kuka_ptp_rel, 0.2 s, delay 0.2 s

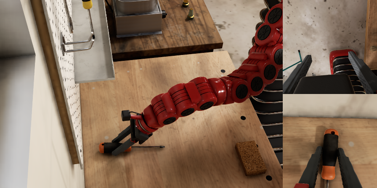R joints 93 11 -21 16 -48 -22 -160, 279 -791 901, -5 -64 -76, -100 9 0, 33. L joints 48 34 -31 6 13 -40 19, 655 168 1148, 0 0 -100, 0 -100 0, 80. Torso joints 772. Camera 956 -811 1895, -67 10 -74, 15 99 0

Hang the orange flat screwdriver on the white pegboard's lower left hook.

R: PTP_REL {A1 -0.33, A2 0.05, A3 -0.25, A4 0.41, A5 -0.15, A6 -0.49, A7 -0.85}
R: GRIP(23.0)
